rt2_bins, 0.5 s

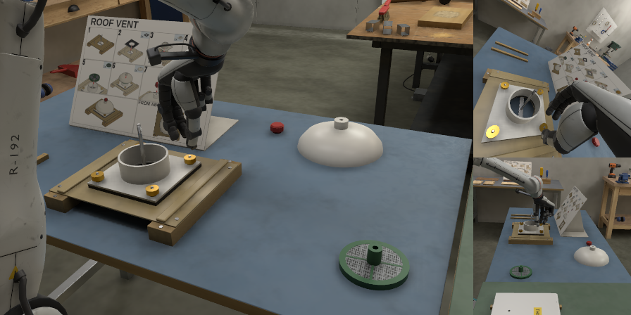R 627 157 117, 0 0 -100, 52 85 0, 33, tips 21 39 176, 34 94 178, 9 94 178, -14 57 94, -30 55 85. Base. Camera -95 -347 526, 78 42 -47, 46 -89 -4

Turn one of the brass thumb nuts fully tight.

0 136 128 121 128 128 176 193 128 128 128 128 128 128 128 128 128 128 128 128 128 128 128 128 128 128
